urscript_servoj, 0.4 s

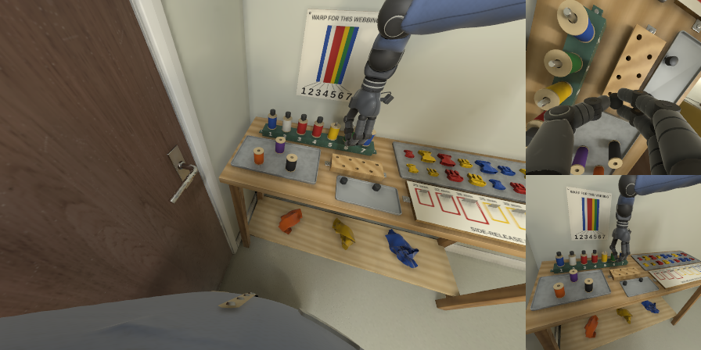R joints 124 28 -122 106 -70 27 -38, 737 -140 121, -4 -1 -100, -93 -37 5, 10, tips 0 -16 175, 15 16 177, -15 17 178. Torso joints 589. Base. Camera 131 17 541, 63 19 -76, 28 -96 0
servoj([2.1658, 0.4947, -2.1264, 1.8528, -1.2156, 0.4626, -0.6645])
rq_move(239)
set_thumb([0.000, -0.016, 0.175])
set_index([0.015, 0.016, 0.177])
set_middle([-0.015, 0.017, 0.178])
set_torso([0.589])
set_base([0.000, 0.000, 0.0000])

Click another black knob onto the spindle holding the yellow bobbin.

servoj([2.1318, 0.3676, -2.1157, 1.5934, -1.2790, 0.5574, -0.5188])
rq_move(255)
set_thumb([0.000, 0.009, 0.162])
set_index([0.015, -0.004, 0.168])
set_middle([-0.015, -0.004, 0.168])
set_base([0.000, 0.000, 0.0002])
